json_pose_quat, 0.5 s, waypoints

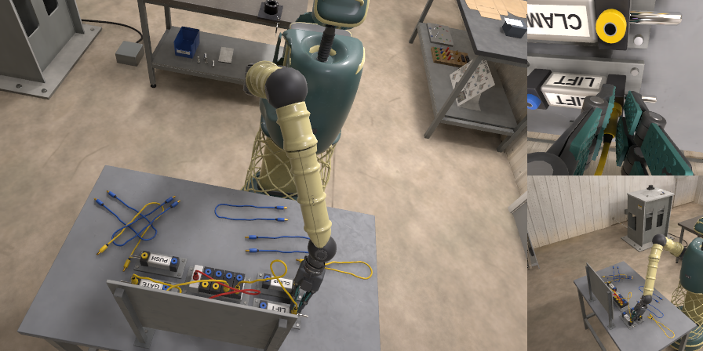R 862 -17 80, 44 -15 -88, 34 94 1, 13. Base. Camera 1301 -244 1299, -61 5 -79, -6 99 11
{"arm": {"position": [0.862, -0.017, 0.080], "rotation": [0.237, 0.168, 0.956, -0.037], "gripper": 0.013}, "base": [0.000, 0.000, 0.000]}

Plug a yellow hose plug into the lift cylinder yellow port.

{"arm": {"position": [0.862, -0.018, 0.081], "rotation": [0.236, 0.168, 0.956, -0.037], "gripper": 0.025}}
